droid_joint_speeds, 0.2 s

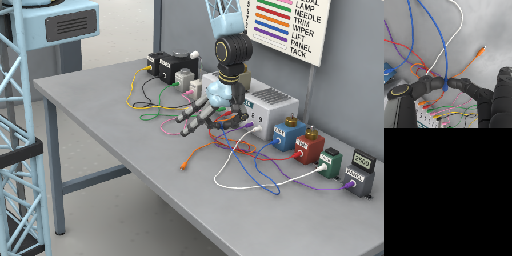R joints -1 70 -32 114 -86 -40 -70, 556 -205 117, 8 16 -98, -82 57 3, 6, tips 0 -20 157, 30 119 162, 0 9 159, -30 126 156. Torso joints 810. Camera -596 -1159 866, 65 61 -45, 70 -72 4

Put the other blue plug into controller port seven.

[-0.20, -0.07, 0.16, -0.04, 0.30, 0.37, 1.24, 1.00, 0.000, 0.000, 0.000, 0.000, 0.000, 0.000, 0.000, 0.000, 0.000, 0.000, 0.000, 0.000, 0.000]
